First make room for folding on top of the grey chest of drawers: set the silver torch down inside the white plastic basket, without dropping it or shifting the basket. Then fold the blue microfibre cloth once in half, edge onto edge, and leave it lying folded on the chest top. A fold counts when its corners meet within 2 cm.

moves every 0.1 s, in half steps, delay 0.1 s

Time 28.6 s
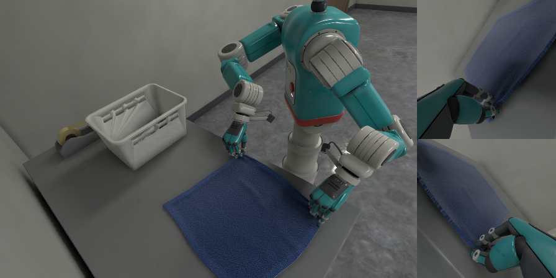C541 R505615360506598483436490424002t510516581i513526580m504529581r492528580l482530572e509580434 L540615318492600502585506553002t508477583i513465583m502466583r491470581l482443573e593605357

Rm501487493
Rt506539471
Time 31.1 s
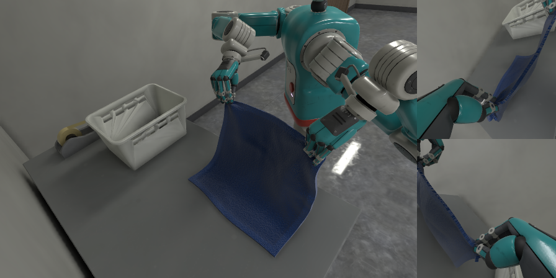C541 R500574365499591459445465424000t511521581i514528581m503527582r492528580l482530572e504558446 L534575322493597522593498537000t509476583i515465583m503466583r491471581l482450572e586580328

R496540495494498503500 L504538497496498500500l500501500
R490562490493496505500 L501564494494496499500
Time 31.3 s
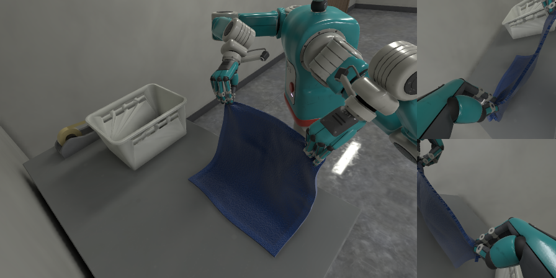C541 R500575364499591459445465424000t511521581i514528581m503527582r492528580l482530572e504559446 L534576322493597521593498537000t509476583i515465583m503466583r491471581l482450572e586581329

R484576484492496507500 L496578486494494499500l500501500
R474578476489496508500 L485580478492494498500l500501500
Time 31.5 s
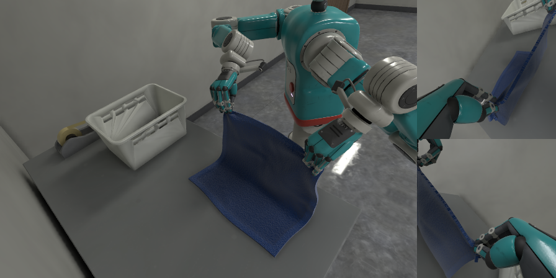C541 R499582363498590456447462424000t511521581i514528581m503527582r492528580l482530572e504564446 L534582321493598519592499539000t509476583i515465583m503466583r491471581l482451572e589584332

R466572470488496509500 L472572468491494500500
R458566468490496510500 L461564462491494500500l500501500
